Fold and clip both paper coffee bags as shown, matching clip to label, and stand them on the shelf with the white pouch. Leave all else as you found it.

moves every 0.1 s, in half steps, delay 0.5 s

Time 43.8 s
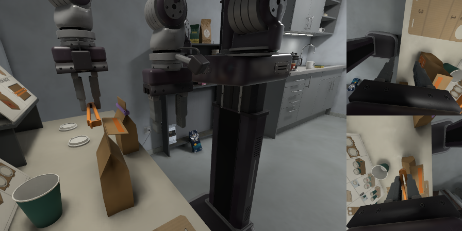C520 R452525341500600500588500548019e476424390 L498536335500600500412500453050e515411345

L500498504
hold
hold
R509506509504502502500
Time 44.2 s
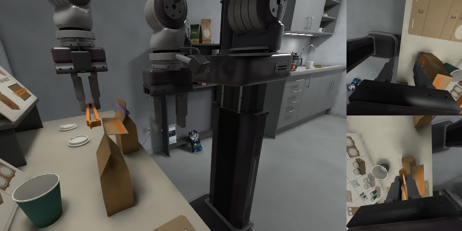C520 R451526341500600500588500547019e476424390 L498536335500600500412500453050e515411345

R518512518508504503500
R522514521507504505500
R520514519507502505500
R512514514
R503514504
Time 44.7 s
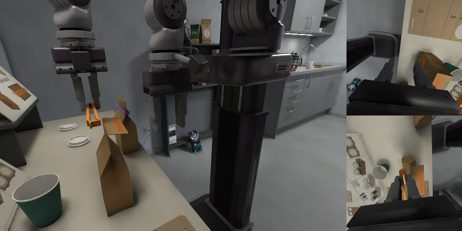C520 R451526341500600500588500547019e477424390 L497536335500600500412500453050e515411345

R500512502
R500510502
R502510502
R502510502498500500500
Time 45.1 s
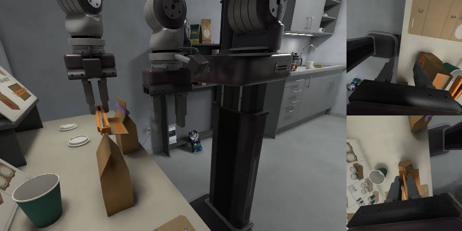C520 R455530345497600506589500545019e479425389 L498536335500600500412500453050e515411345

R502512502496500498500
R501514504494500497500
R500516504492502497500
R500518502492502497500
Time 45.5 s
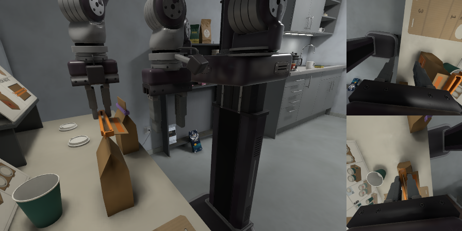C520 R455533345497600506589500545019e478427387 L497536335500600500412500453050e515411345

R500518502491500495500
R502516502491498495500
R502508502
Re495496495 Le502500500
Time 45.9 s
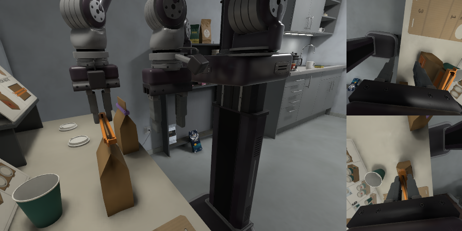C520 R456535345498600503589500545019e477428388 L497536335500600500412500453050e515411345

hold
hold
hold
R500498502500500500491
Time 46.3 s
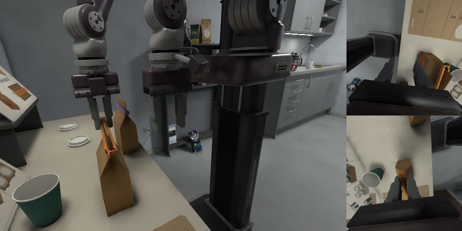C520 R455540345502600497589500545019e475429388 L497536335500600500412500453050e515411345

R502498502500500500491
R502500502500500500492
R502506502500500502492
R502512502502500502492
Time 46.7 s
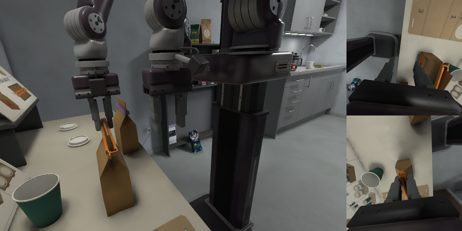C520 R455539345502600497589500545019e475428387 L497536335500600500412500453050e515411345

R501516504506500503500
R501516504508500503500
R501512504
hold
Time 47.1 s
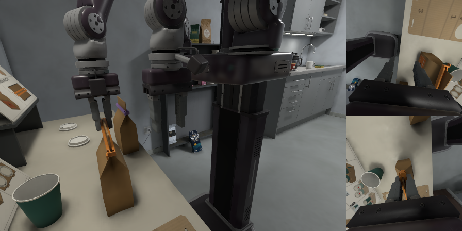C520 R455540345501600497589500545016e475428387 L497536335500600500412500453050e515411345

hold
R501502504
R501502504504500500510
R501502504504500500505
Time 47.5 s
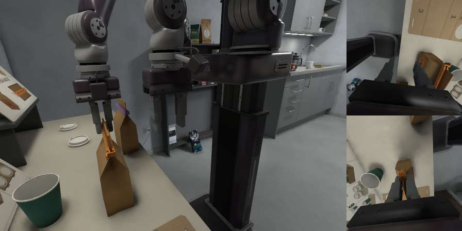C520 R455542345500600498589500545016e475431386 L497536335500600500412500453050e515412345

hold
hold
hold
hold
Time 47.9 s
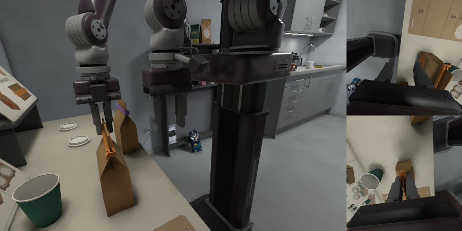C520 R455543345501600499589500545026e475431386 L497536335500600500412500453050e515411345

hold
R502486502500500500510 L492486501
R501472504500500500514 L480470501
R500448514 L469458504
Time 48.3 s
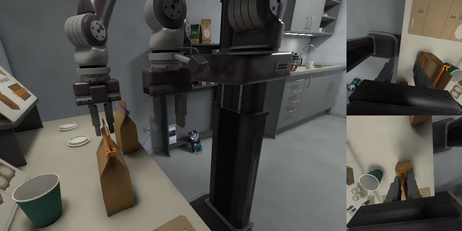C520 R455543345500600500589500545021e475431385 L497536335500600500412500453050e515411345

R498430528500500500503 L461454503
R495436556500498500500 L457454503
R492450582500498500504 L451460504
R492466596502498500500 L445470503500502500500
R491478602502496500503 L441482503
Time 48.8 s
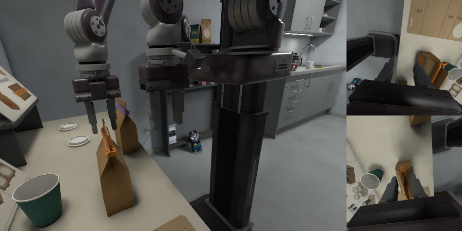C520 R455539346500600500589500545035e476426388 L494532335500600500412500453050e517408348

R489490605502496500500 L437494502
R489498605502496500504 L437504502
R490504608 L439512500
R493508604502496500500 L443518501502502502500
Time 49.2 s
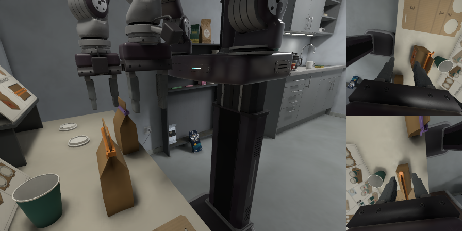C520 R454525362500600499589501547042e477414400 L482522335500600499412500453050e517406350

R493508590 L451520502
R495508570502498500500 L466516502
R499504540 L482510500
R502500514
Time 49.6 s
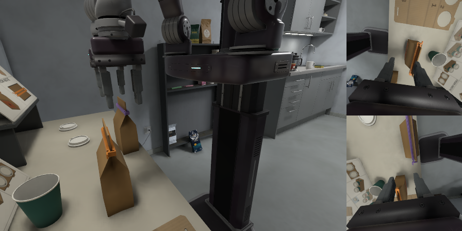C520 R452525384500600499587501549049e476407412 L468523335501600499411500454050e509410350

hold
hold
hold
L502498502
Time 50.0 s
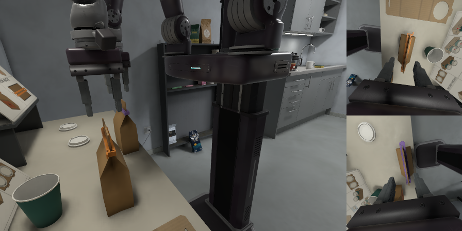C520 R450526398500600499586500551049e474406419 L460527335500600500411500454050e502415349

hold
L504498502
hold
hold
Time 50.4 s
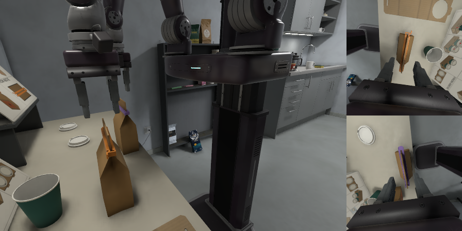C520 R451526399500600500586500551049e474406419 L460527335500600500411500454050e503415349

hold
R501514504500500500494 L502512496498500500492
R501530508500500500486 L505528493498498500484
R501540506 L505536493
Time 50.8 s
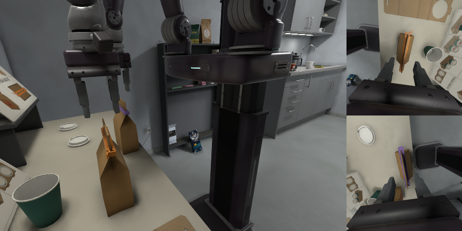C520 R450526399500600500586500551049e474406419 L460527335500600500411500454050e503415349

R501540504500500500496 L504538497500500500496
R502534502 L504532499500500500500
R502524502 L504522500
R504512502 L502510500
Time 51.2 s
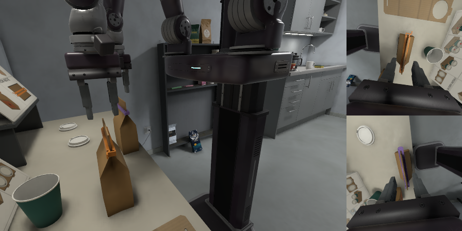C520 R451530400500600500586500551035e472408418 L461530335500600499411500454034e501417348

hold
hold
R502498500500500500470 L502498502500500500470
hold
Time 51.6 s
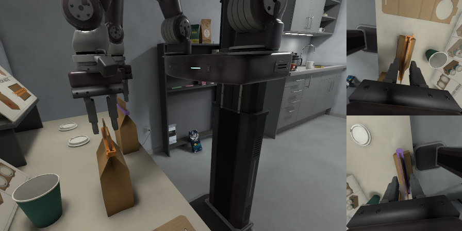C520 R450537400500600500586500551031e467413414 L461537334500600500411500454030e498421347

hold
L502498500
hold
hold
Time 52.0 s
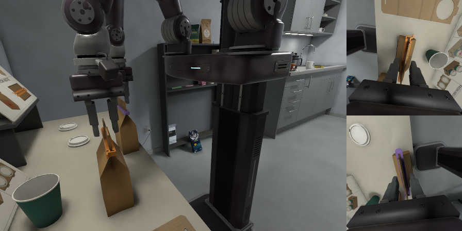C520 R451538400500600500586500551031e467414414 L461538334500600500411500454022e498422347

hold
hold
R502498500 L502498498
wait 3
R502486500 L504480502
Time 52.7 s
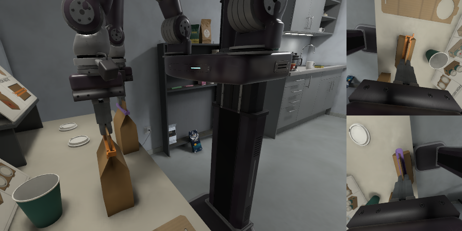C520 R451538400500600500586500551003e467414414 L461538334500600500411500454002e498422347

R504474500 L509462505
R506462499 L528454522500498500500
R509454495 L549458540
R522462483 L568470555500496500500
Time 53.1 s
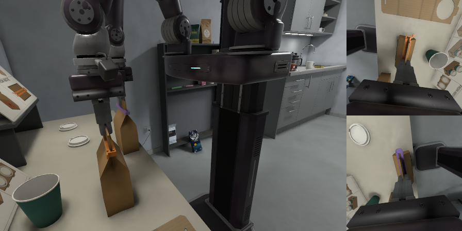C520 R451538400500600500586500551003e467414414 L461538334500600500411500454002e498422347

R534476468 L579484562500494500500
R535486464 L572494555
R530490470 L557496543502498496500
R518494482 L531496524
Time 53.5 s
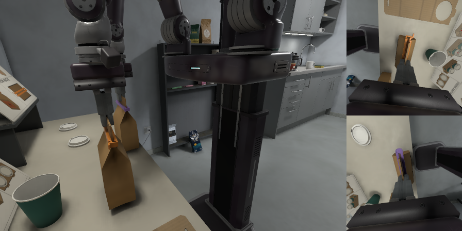C520 R451531399500600500586499551003e472408417 L467529338500600499412500453002e505414350

L511496509500498500500
L502498502
L500498502500500500500
hold
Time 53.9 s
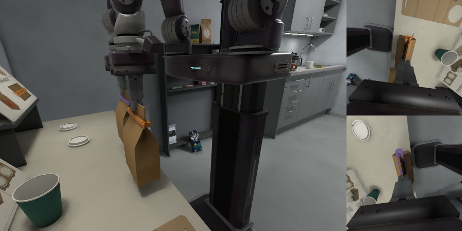C520 R458527393500600500586500551003e478406415 L480527349499600499413499450002e513408357

hold
B498497497
B493491491
B488485484
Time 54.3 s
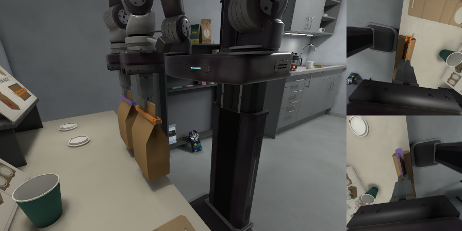C520 R459527392500600500586500551003e478406414 L482527351500600500414500449002e514407357

B483479477
L503494508 B478473471
B473468466
B469464461
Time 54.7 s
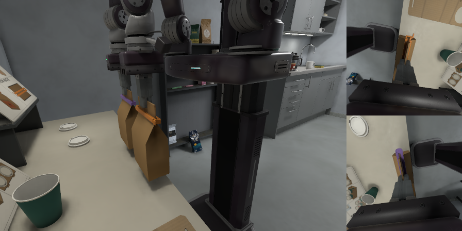C520 R459527393500600500587500550003e478406417 L482528352500600500413500450002e513407360

B466460456
B463456451
B459453448
B457450445
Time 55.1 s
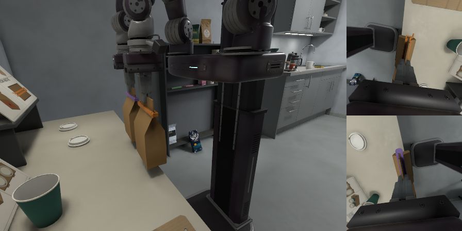C520 R460527413500600500590500543003e482406437 L480527370500600500410500457002e512407377

B455448443
B454447442
B454448442
B454448442
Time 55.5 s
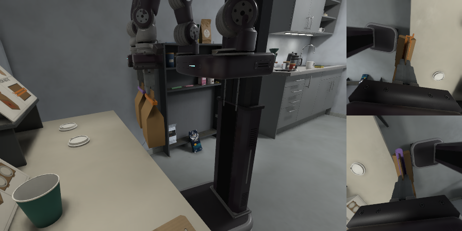C520 R465527448500600500595500530003e491406470 L479527402500600500405500470002e512407406

B455449443
B457450445
B459452447
B461455450
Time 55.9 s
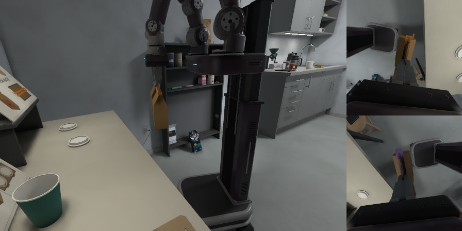C520 R482527496500600500599500511003e509406508 L487527449500600499401500489002e518407441

B465459455
B469463460
B473467464
B477472470
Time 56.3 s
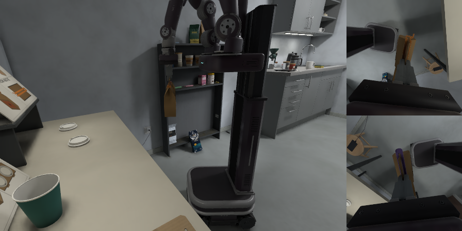C520 R501527529500600500600500496003e532406541 L498527482500600499400500504002e530407474

B481478476
B486484482
B492489488
hold
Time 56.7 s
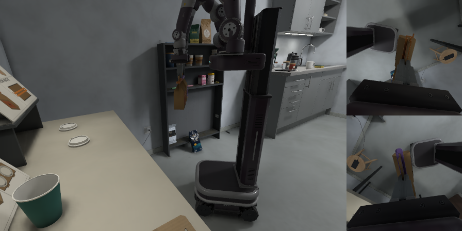C520 R522527557500600500598500482003e553406563 L513527510500600499402500518002e542407496

B500496497
B501490492
B502482485
B503475479
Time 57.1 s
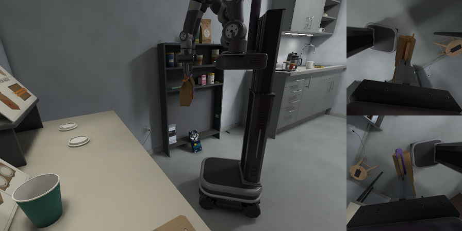C520 R534527569500600500597500476003e563406572 L522527523500600499403500525002e548407506

B503467473
B503459467
B504453462
B504449457
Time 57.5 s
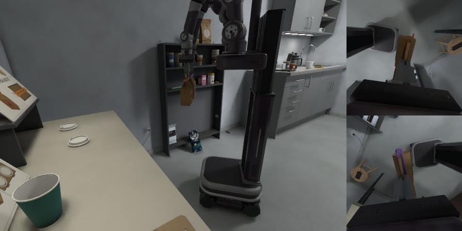C520 R535527574501600501596500473003e565406577 L522527529500600500404500527002e549407512

B504444453
B505439450
B505435447
B504433445
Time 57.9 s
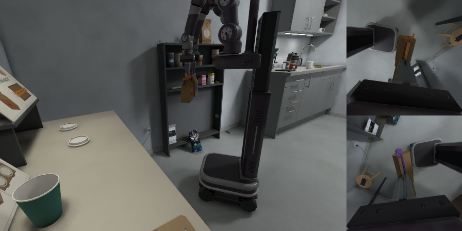C520 R544527599500600500593500463003e574406598 L526527555500600500407500537002e551407535

B504431443
B505430442
B505430442
B504431444
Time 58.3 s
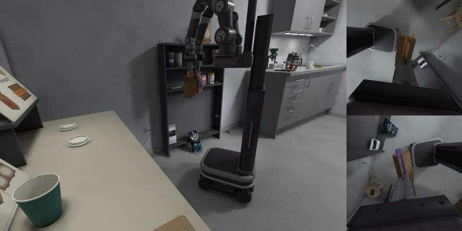C520 R562527634500600500586500450003e591406629 L537527593500600500414500551002e559407570

B504434446
B504436447
B504440450
B505444454
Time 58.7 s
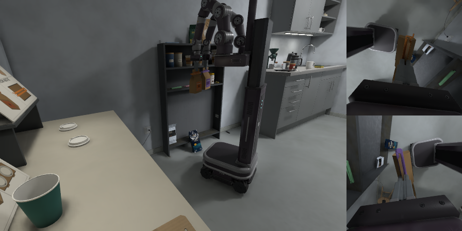C520 R585527666500600500577500437003e616406660 L554527630500600500423500563002e574407608

B504449459
B504455463
B503463469
B503470475
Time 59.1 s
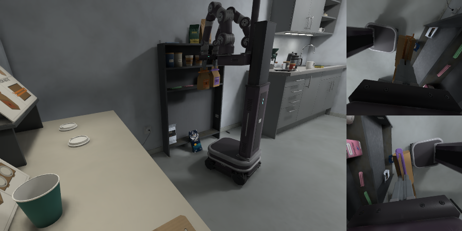C520 R615527697500600500566500425003e644406684 L579527666500600500434500575002e594407639

B502477481
B502484487
B501492493
hold
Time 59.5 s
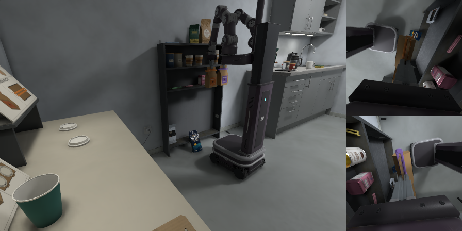C520 R641527716500600500556500417003e666406699 L601527690500600499444500583002e611407660

hold
hold
hold
hold
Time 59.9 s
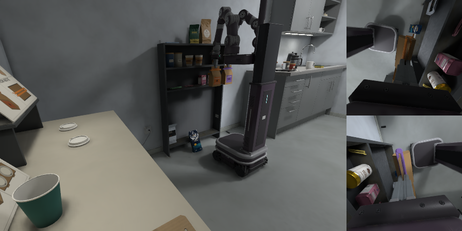C520 R652527723500600500552500414003e674406704 L611527699500600500448500586002e618407667

hold
R502500498 L502500498
R500506498e500510500 L500506498e500510500
R500514498e502518498 L500514498e500518498
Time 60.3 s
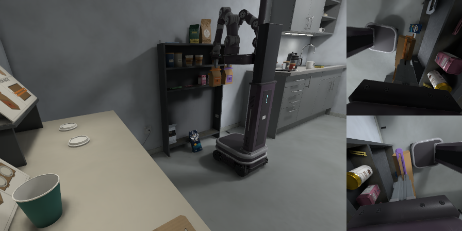C520 R652527722500600500552500414003e674406704 L611527698500600500448500586002e618407667

R500520498e502524498 L500520498e500524496
R500524498e502528498 L502524498e500528498
R502530498e502534498 L502530498e500534498
R502538498e500538500 L500538498e500540500
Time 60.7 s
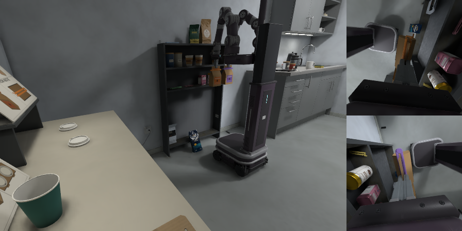C520 R652528723500600500552500414003e674407704 L611528699500600500448500586002e618408667

R500544498e498544502 L500544498e500544504
R500546498e496546503 L500548498e499546506
R502546498e496546503 L502546498e500546504
R502542498e498544502 L502542498e500542502
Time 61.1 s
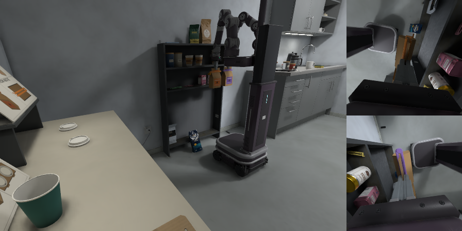C520 R652534723500600500552500414003e674414704 L611534699500600500448500586002e618415667

R500538498e500540500 L502538498e500540500
R500536498e502538498 L500534498e500538498
R500536498e502540498 L500536498e500540498
R500536498e502540498 L500538498e500540498
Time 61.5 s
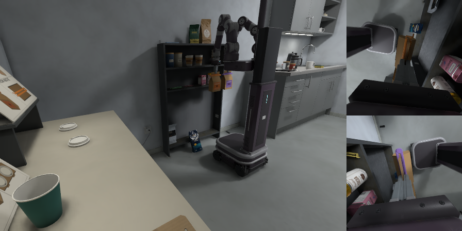C520 R652544723500600500552500414003e673424705 L611544698500600500448500586002e618425668

R500538498e500540500 L502540498e500542500
R502538498e502540500 L502536498e500540498
R502538498e502540500 L500536498e500540498
R502536498e502540498 L500536498e500540498
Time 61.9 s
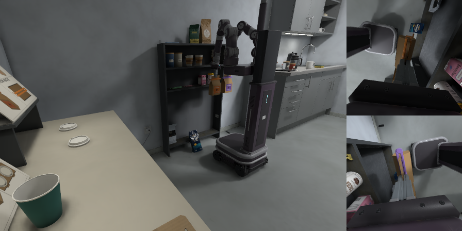C520 R652554722500600500552500414003e673433705 L611554698500600500448500586002e618434669

R500538498e500540500 L500540498e500542500
R500538498e500540500 L502538498e500542500
R500536498e502540498 L502536498e500538498
R500538500e500540500 L500538498e500540500
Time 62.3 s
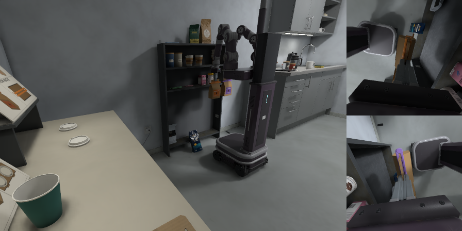C520 R652563722500600500552500414003e673442705 L611563698500600500448500586002e618443668

R502540498e500542502 L500540498e500542500
R502536498e502540498 L500536500e500540498
R500534498e502538498 L502534500e500538498
R500536498e500538500 L502536498e500538498
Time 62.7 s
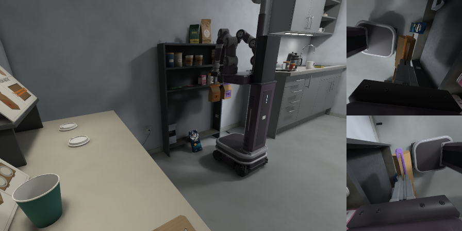C520 R652573722500600500552500414003e673451704 L611573698500600500448500586002e618452668

R500536500e502538500 L500536498e500538498
R502538500e502540500 L500538498e500540500
R502538498e502540498 L500538498e500540500
R500538498e500540500 L502538498e500540500
